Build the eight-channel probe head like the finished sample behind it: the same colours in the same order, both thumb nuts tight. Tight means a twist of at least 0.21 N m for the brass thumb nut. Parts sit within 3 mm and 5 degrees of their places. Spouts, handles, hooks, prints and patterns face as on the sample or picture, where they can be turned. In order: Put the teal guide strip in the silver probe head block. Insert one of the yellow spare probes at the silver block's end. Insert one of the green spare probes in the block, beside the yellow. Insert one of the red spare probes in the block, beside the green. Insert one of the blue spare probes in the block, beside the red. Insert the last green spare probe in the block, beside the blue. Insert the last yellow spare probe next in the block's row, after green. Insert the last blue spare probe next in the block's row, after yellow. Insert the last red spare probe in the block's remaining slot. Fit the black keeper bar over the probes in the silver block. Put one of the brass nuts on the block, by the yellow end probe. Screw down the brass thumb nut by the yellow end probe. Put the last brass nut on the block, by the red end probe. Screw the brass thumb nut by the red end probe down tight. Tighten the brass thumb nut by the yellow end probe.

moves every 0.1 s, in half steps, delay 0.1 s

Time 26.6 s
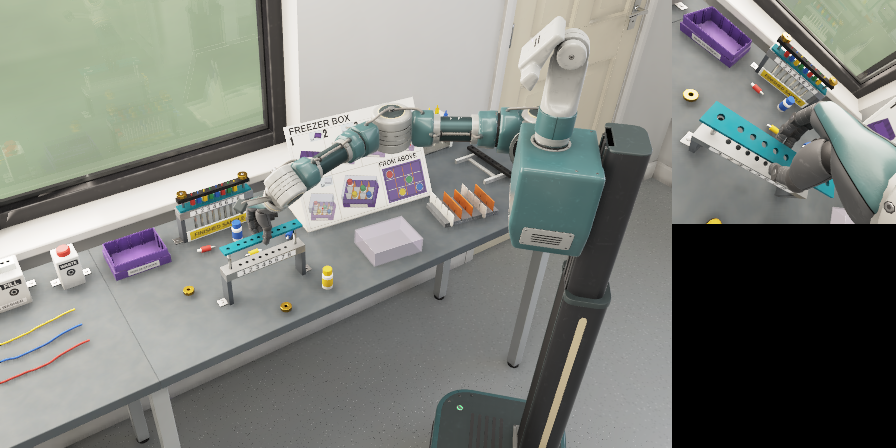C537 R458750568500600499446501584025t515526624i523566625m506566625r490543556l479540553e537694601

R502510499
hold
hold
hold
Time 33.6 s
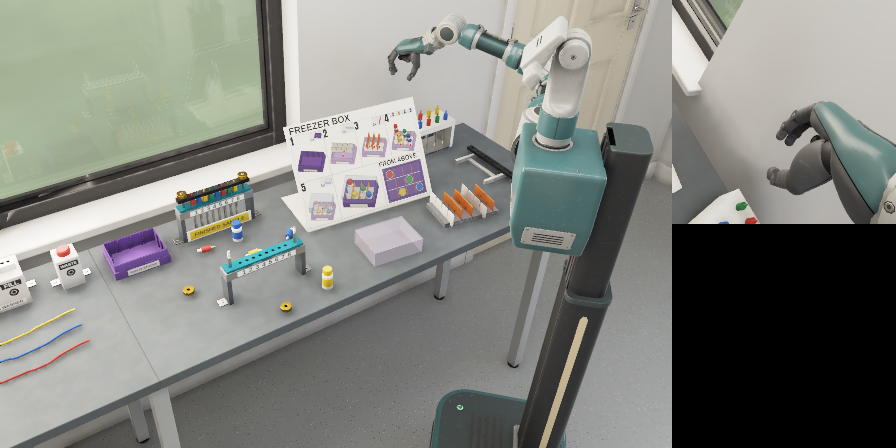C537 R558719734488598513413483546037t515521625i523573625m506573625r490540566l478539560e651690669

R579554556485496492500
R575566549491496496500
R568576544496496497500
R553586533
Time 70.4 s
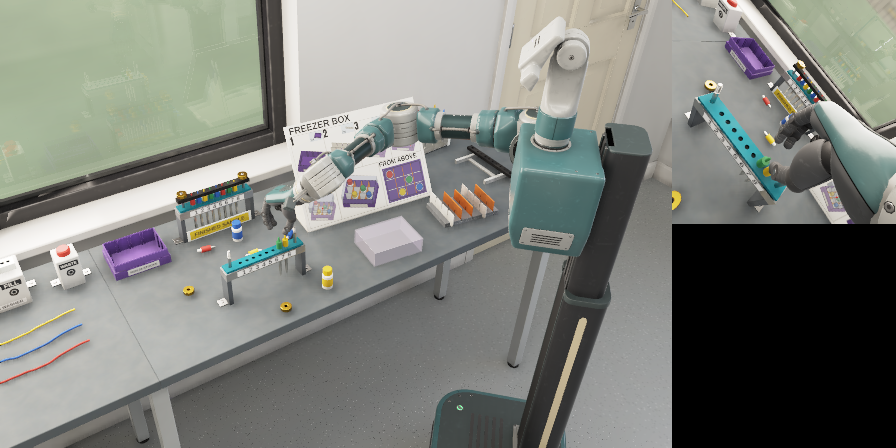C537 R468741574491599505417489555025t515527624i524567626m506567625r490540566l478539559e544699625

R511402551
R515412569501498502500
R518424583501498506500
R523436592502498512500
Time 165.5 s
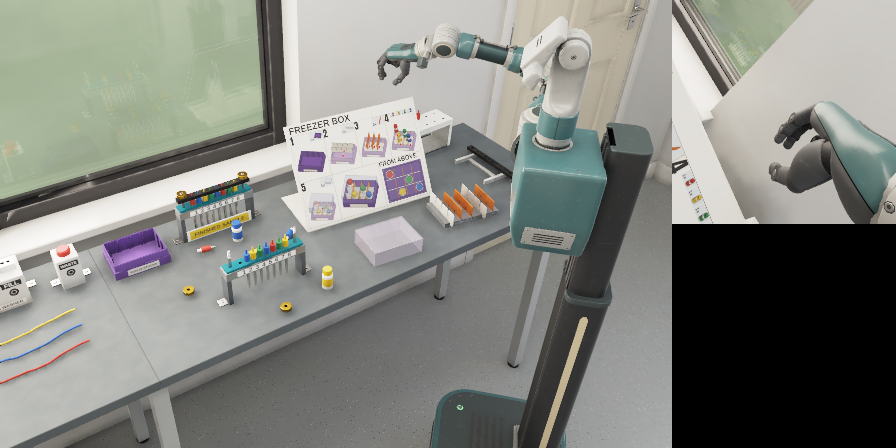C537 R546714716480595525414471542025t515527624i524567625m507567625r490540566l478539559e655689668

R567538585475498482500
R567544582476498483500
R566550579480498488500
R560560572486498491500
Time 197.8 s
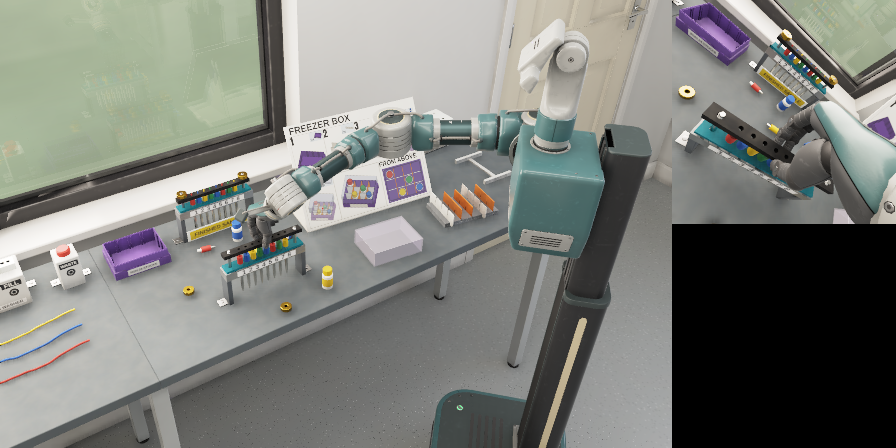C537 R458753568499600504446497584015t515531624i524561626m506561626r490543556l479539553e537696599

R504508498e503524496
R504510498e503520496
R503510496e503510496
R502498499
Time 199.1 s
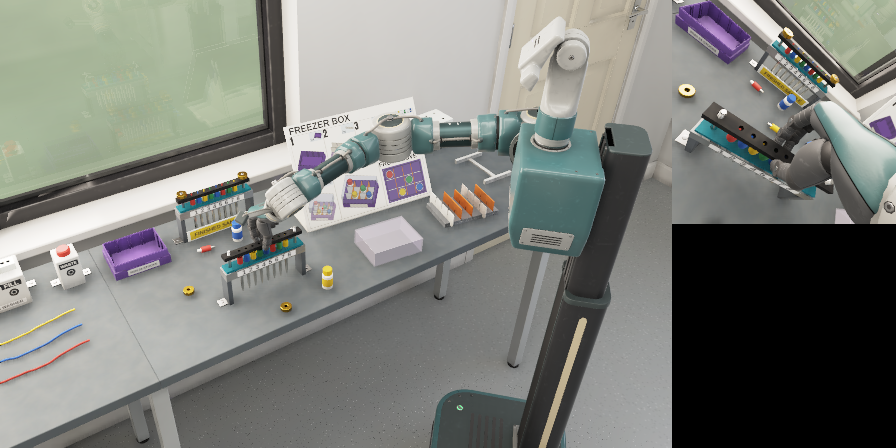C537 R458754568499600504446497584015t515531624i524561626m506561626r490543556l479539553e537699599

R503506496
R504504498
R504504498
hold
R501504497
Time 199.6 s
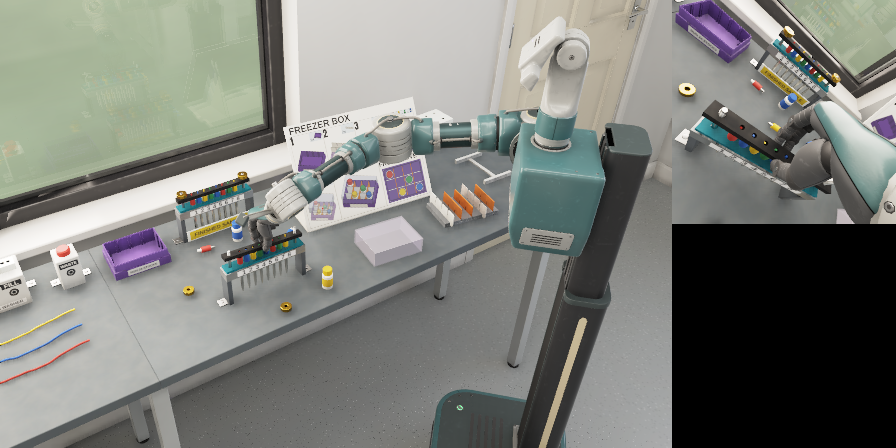C537 R459755568499600504446496584015t515531624i524561626m506561626r490543556l479539553e537699599

hold
R504502498
R504500498
hold
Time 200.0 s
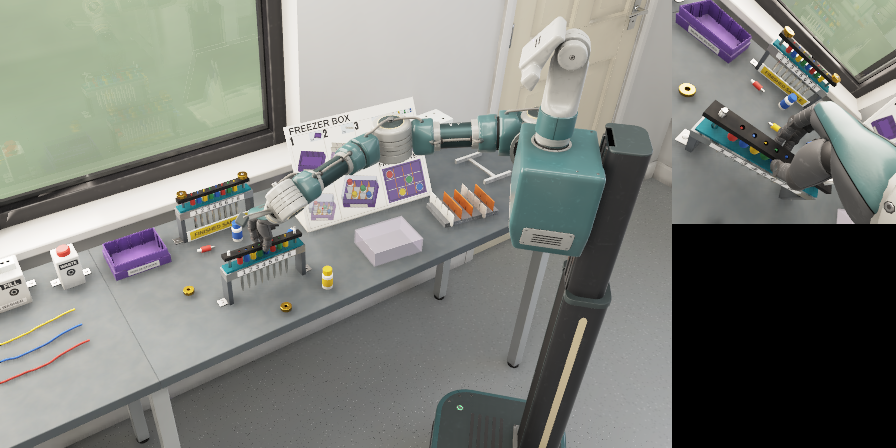C537 R459755568499600503446497584015t515531624i524561626m506561626r490543556l479539553e537699599

R504500498
R505498497
hold
R502496495
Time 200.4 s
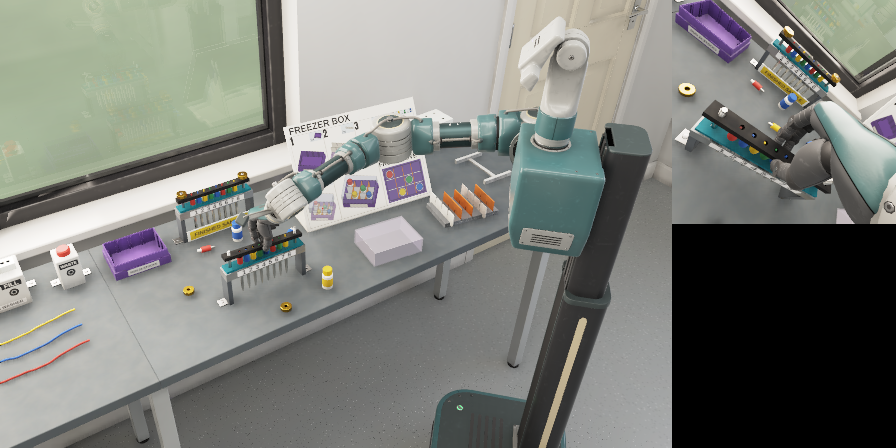C537 R459755568499600504446497584015t515531624i524561626m506561626r490543556l479539553e537699599

R503496496
R504498498
R502502499
R502504499
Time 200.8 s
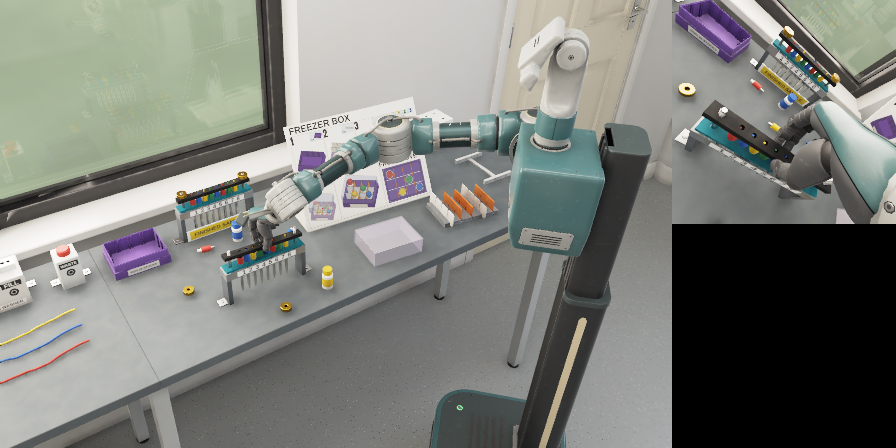C537 R459755568499600503446497584015t515531624i524561626m506561626r490543556l479539553e537699599

R502506499
R501506497
hold
R501504497
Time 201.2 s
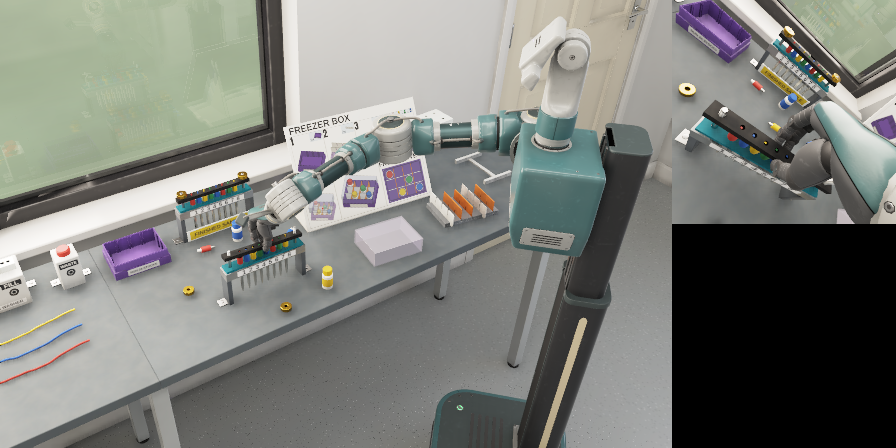C537 R458755568499600504446497584015t515531624i524561626m506561626r490543556l479539553e537699598

R499502498
hold
R500500500
R501498502
R502500499
R502502499
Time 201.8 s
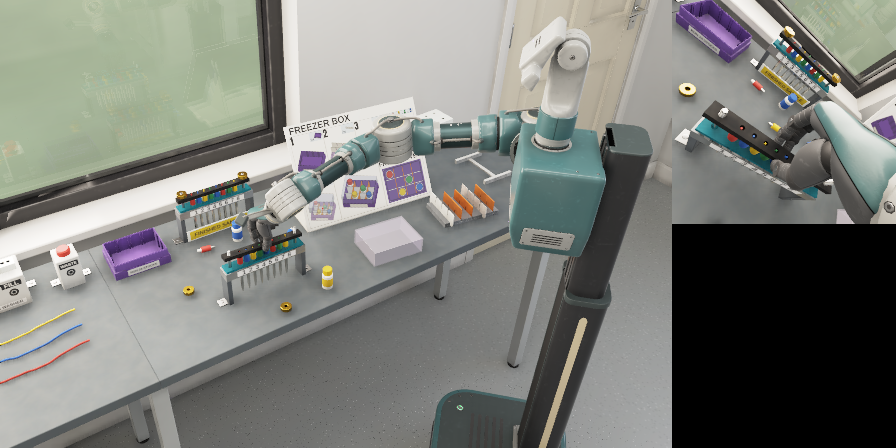C537 R458755568499600503446497584015t514531624i524561626m506561626r490543556l479539553e537699599

R504502498501500502500
R502502499
R502504499
R502504499
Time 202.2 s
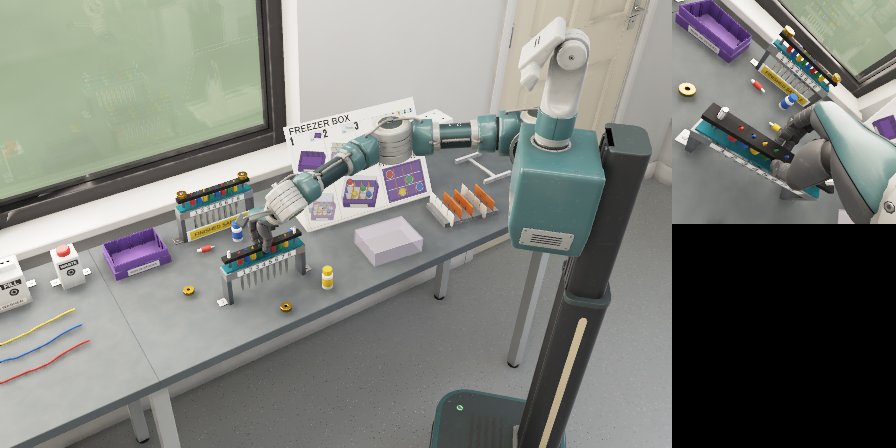C537 R458756568499600504446496584015t514531624i524561626m506561626r490543556l479539553e537700599

R502506499
R502508499
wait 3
R504506498499500498500
hold
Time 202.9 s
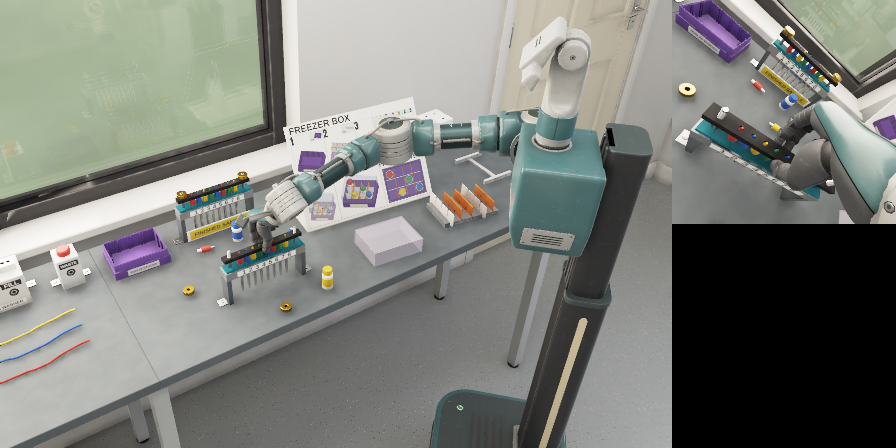C537 R458756568499600504446496584015t514531624i524560626m506560625r490543556l479539553e537700598

hold
hold
hold
R504504498
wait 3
R503502501
hold
R504500498
R505498497
R505500497
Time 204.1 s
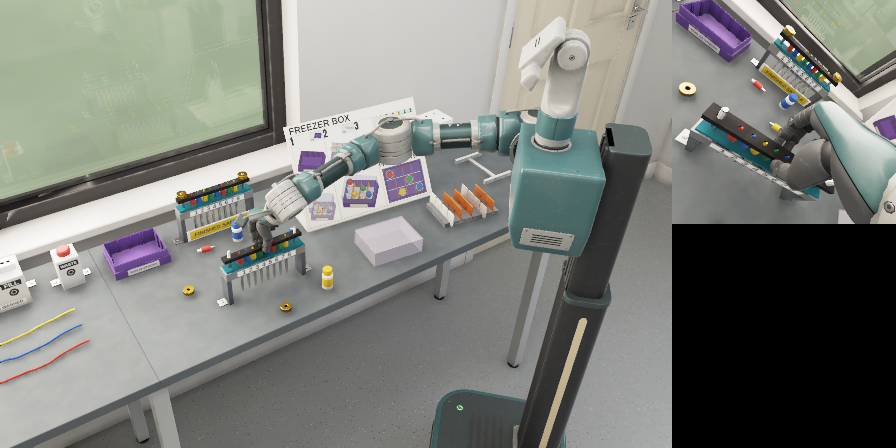C537 R458756568499600503446497584015t515531624i524560626m506560625r490543556l479539553e537700599

R501498497
hold
R499498498
R501502497
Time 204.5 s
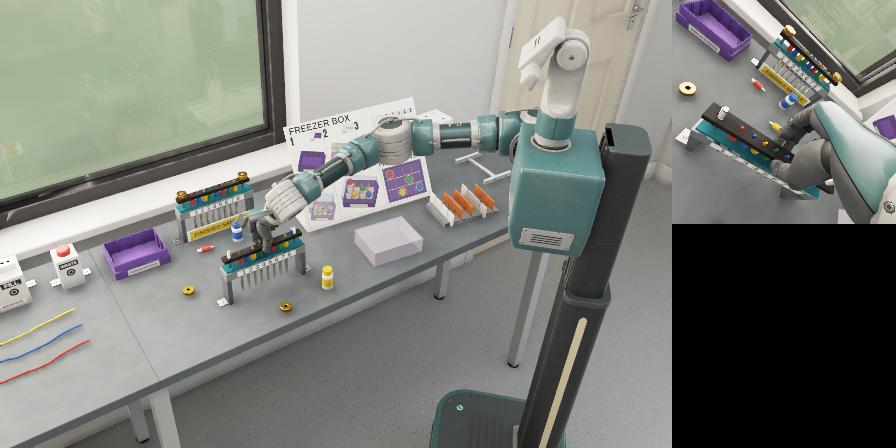C537 R458756568499600503446497584015t515531624i524560626m506560625r490543556l479539553e537700598

R501504497
R501506497
hold
hold
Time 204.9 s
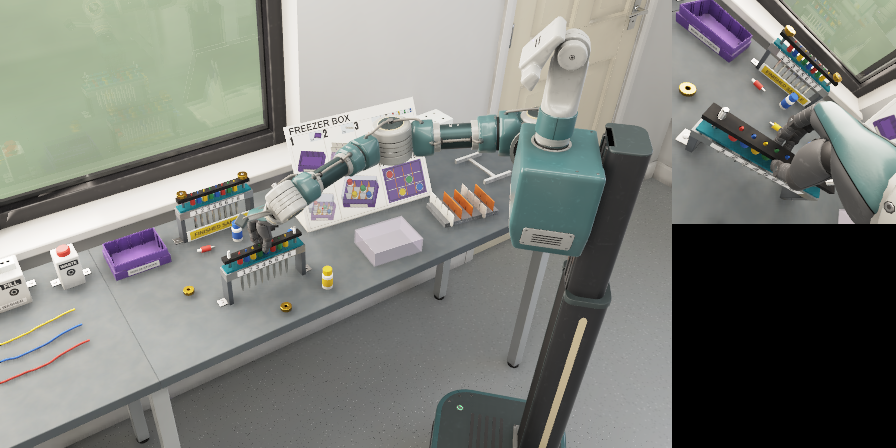C537 R458756568499600503446497584015t514531624i524560626m506560625r490543556l479539553e537700598

R499504498
R499502498
R502502499
hold
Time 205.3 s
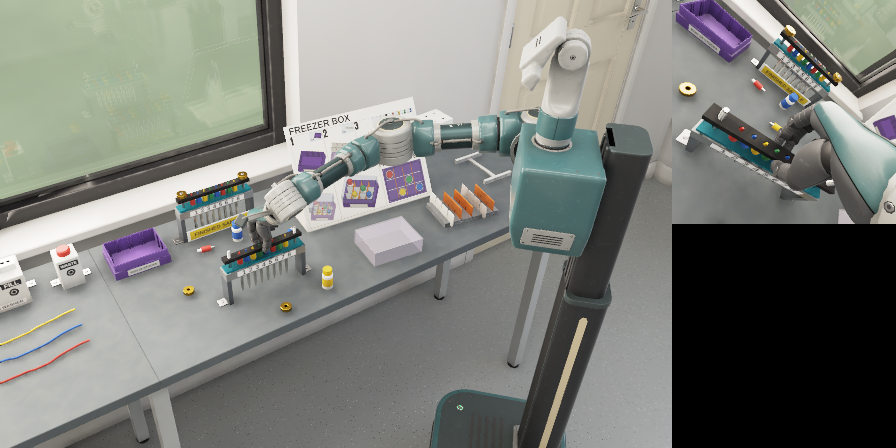C537 R458756568499600503446497584015t514531624i524560625m506560625r490543556l479539553e537700598

R502504499
R504506498
hold
R501504502
R501502502
hold
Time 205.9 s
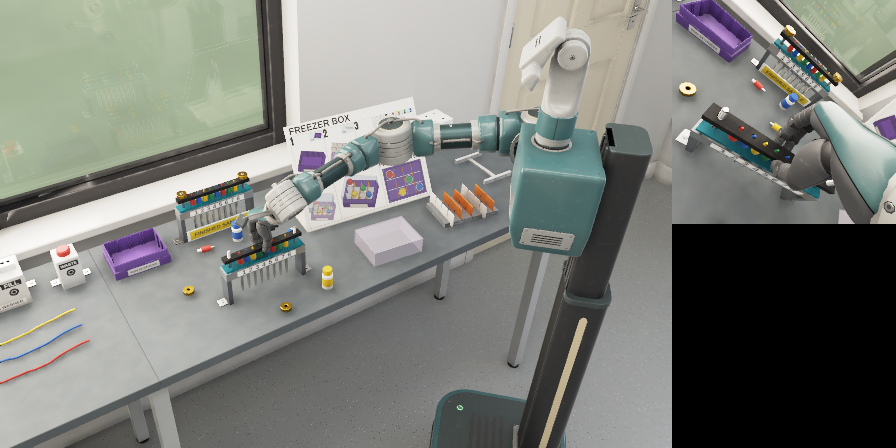C537 R458756568499600503446497584015t514531624i524560625m506560625r490543556l479539553e537700598

R504500503
R506500503
R504500503
R504496500
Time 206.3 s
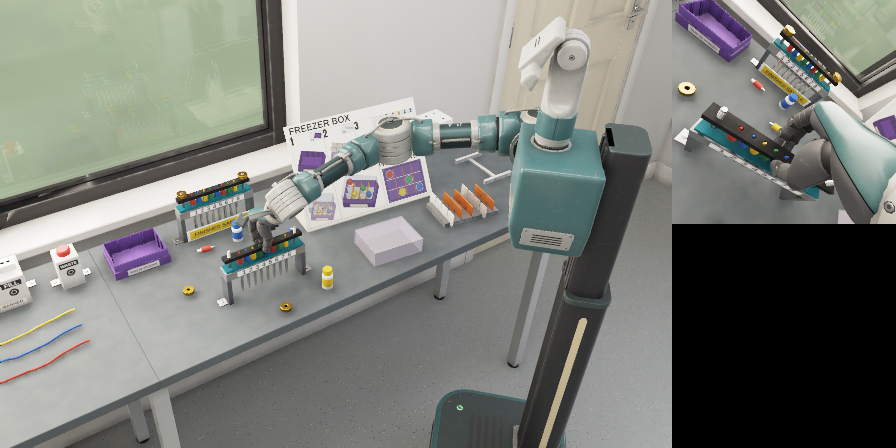C537 R458756569499600503446497584015t515531624i524560625m506560625r490543556l479539553e537700599

R506498499
R504502500
R504504500
R504504500
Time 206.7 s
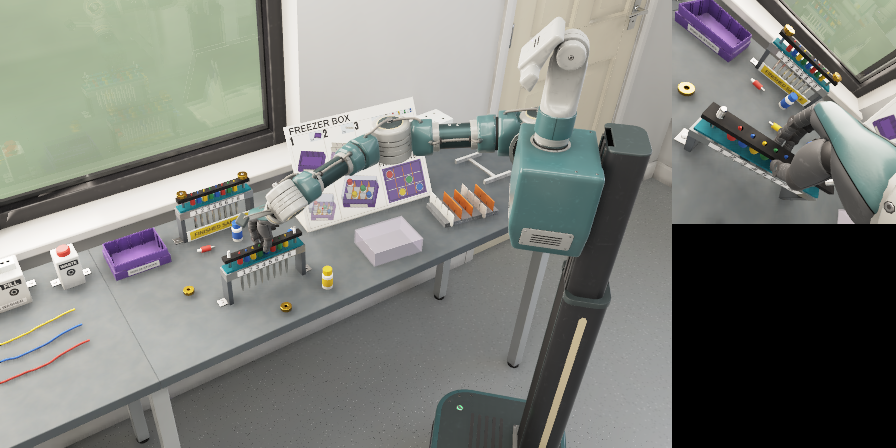C537 R459756569499600503446497584015t515531624i524560626m506560625r490543556l479539553e537700600

R504506500
R502506499
hold
R502508499
hold
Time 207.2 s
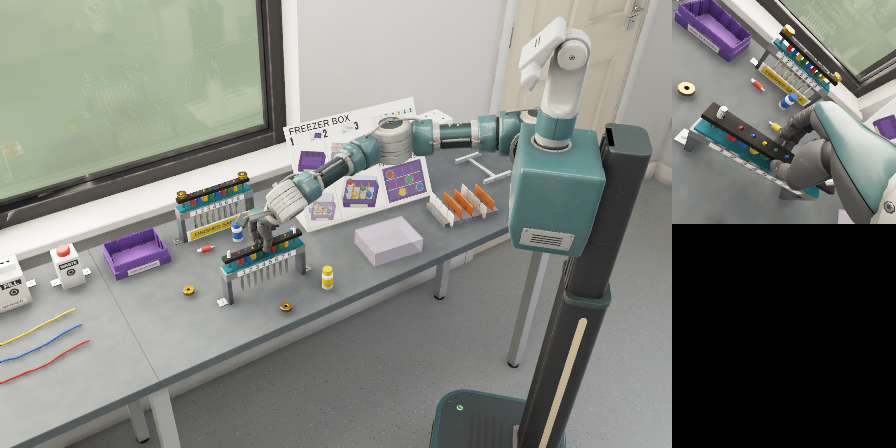C537 R459756569499600503446497584015t515531624i524560625m506560625r490543556l479539553e537700599

R504506498
hold
hold
R504504498
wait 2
R506502495
hold
R503500494
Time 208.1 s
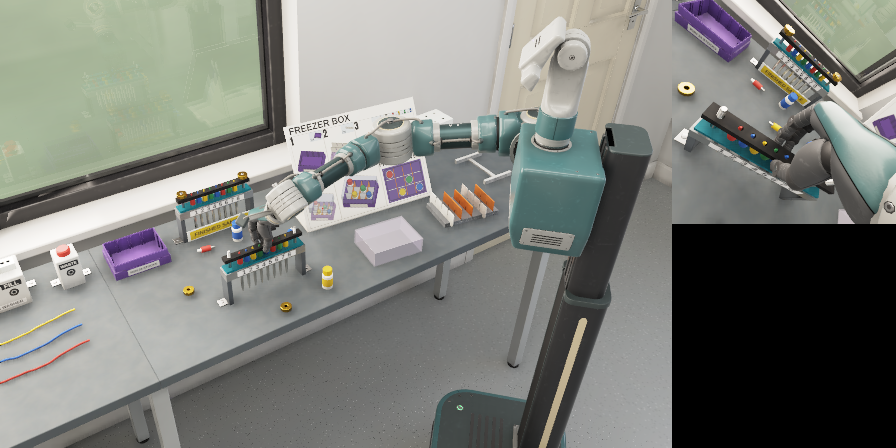C537 R459756568499600503446497584015t515531624i524560626m506560625r490543556l479539553e537700599

R503498492
hold
R501498493500500500500
R501496493
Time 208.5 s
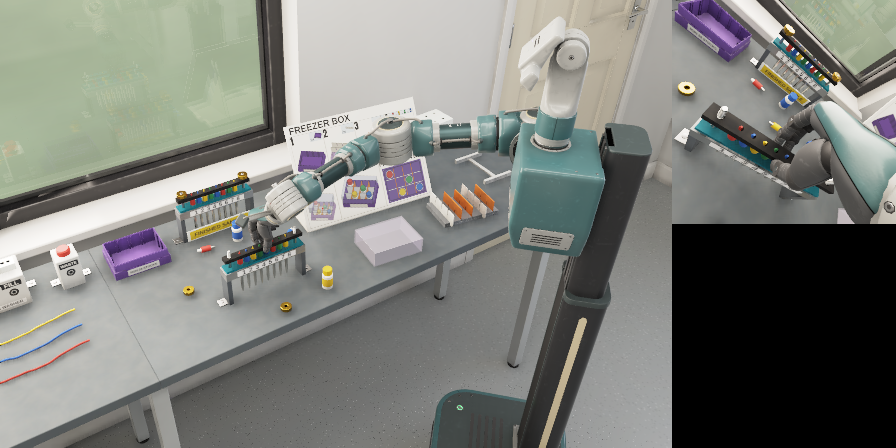C537 R459756568499600503447497585015t515531624i524560626m506560625r490543556l479539553e537700598

R501498493
R502502495
R503504496
R503506496
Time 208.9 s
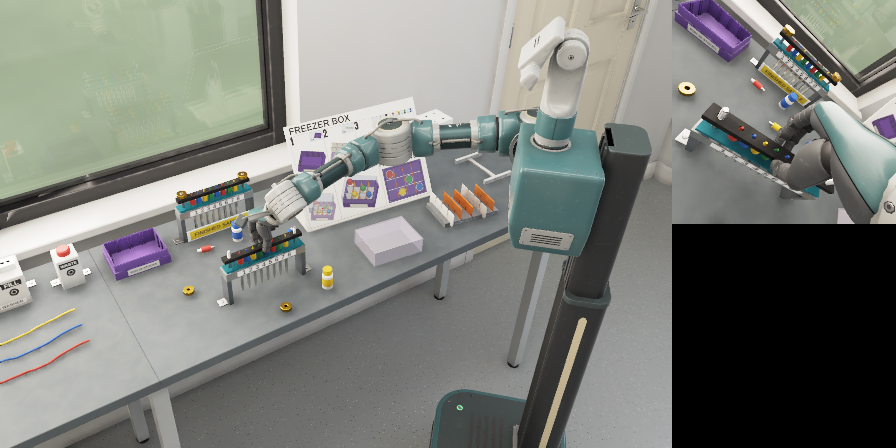C537 R458756568499600504447497585015t514531624i524560626m506560625r490543556l479539553e537700598

hold
R501506493
R501504493
R499502494
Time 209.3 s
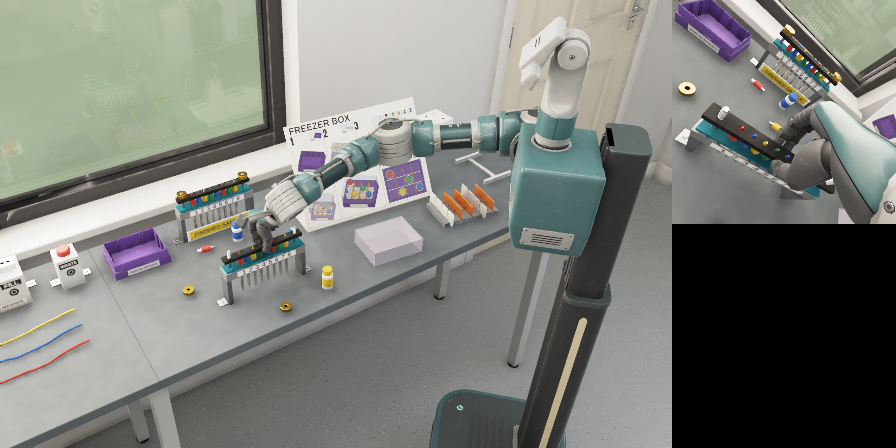C537 R458756568499600504447496585015t514531624i524560626m506560625r490543556l479539553e537701598

R500502496
R501504497
hold
hold
hold
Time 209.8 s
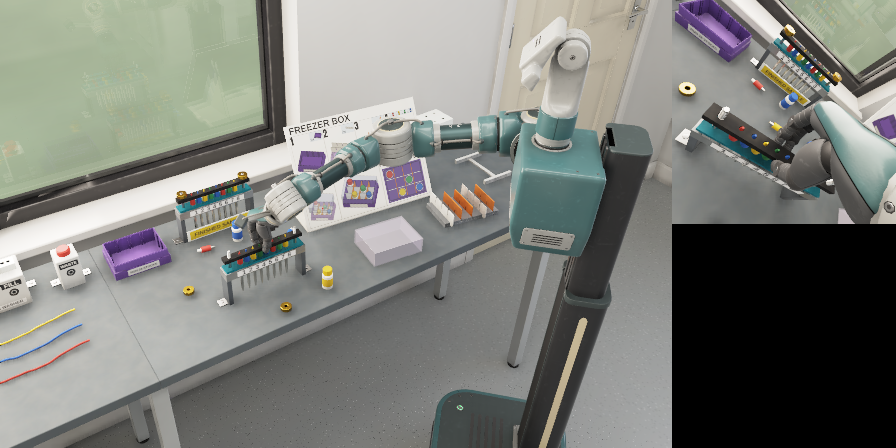C537 R458756568499600504447497585015t514531624i524560626m506560625r490543556l479539553e537701598

hold
R499500498
R499502498
R502502499
R502504499
hold
R502506499
